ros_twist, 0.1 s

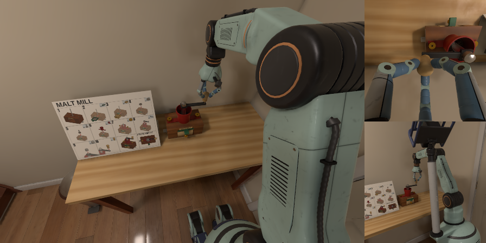R 528 -12 1046, 0 3 -100, 51 86 3, 24, tips 0 -20 145, 17 10 145, -18 10 145. Base. Camera 51 195 1458, 62 -12 -77, -19 -98 0

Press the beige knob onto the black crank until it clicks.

twist: {linear: {x: -0.001, y: -0.002, z: -0.005}, angular: {x: 0.00, y: 0.00, z: 0.00}}
gripper: {position: 0.010}
thumb: {thumb_x: 0.000, thumb_y: 0.000, thumb_z: 0.000}
index: {index_x: 0.000, index_y: 0.000, index_z: 0.000}
middle: {middle_x: 0.000, middle_y: 0.000, middle_z: 0.000}
cmd_vel: {linear: {x: 0.000, y: 0.000}, angular: {z: 0.00}}
